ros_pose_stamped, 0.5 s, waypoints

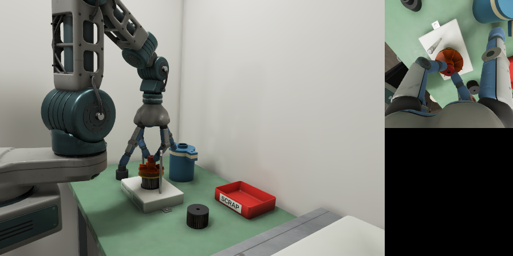R 449 -36 138, 0 0 -100, 9 -100 0, 20, tips 0 -19 157, 109 0 150, 0 20 157, -109 0 150. Base. Camera -60 -621 375, 75 63 -19, 65 -76 5
pose: {position: {x: 0.4487, y: -0.0363, z: 0.1380}, orientation: {x: -0.999, y: -0.047, z: 0.002, w: 0.000}}
gripper: {position: 0.0195}
thumb: {thumb_x: 0.0000, thumb_y: -0.0187, thumb_z: 0.1569}
index: {index_x: 0.1091, index_y: 0.0000, index_z: 0.1502}
middle: {middle_x: 0.0000, middle_y: 0.0198, middle_z: 0.1570}
ring: {ring_x: -0.1091, ring_y: 0.0000, ring_z: 0.1502}
base: {forward: 0.0000, left: 0.0000, turn_left: 0.000}

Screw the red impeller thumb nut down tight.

pose: {position: {x: 0.4485, y: -0.0367, z: 0.1378}, orientation: {x: -0.909, y: -0.416, z: 0.001, w: -0.001}}
gripper: {position: 0.0371}
thumb: {thumb_x: 0.0000, thumb_y: -0.0287, thumb_z: 0.1569}
index: {index_x: 0.1161, index_y: 0.0000, index_z: 0.1452}
middle: {middle_x: 0.0000, middle_y: 0.0275, middle_z: 0.1570}
ring: {ring_x: -0.1161, ring_y: 0.0000, ring_z: 0.1452}
base: {forward: 0.0001, left: 0.0000, turn_left: 0.000}
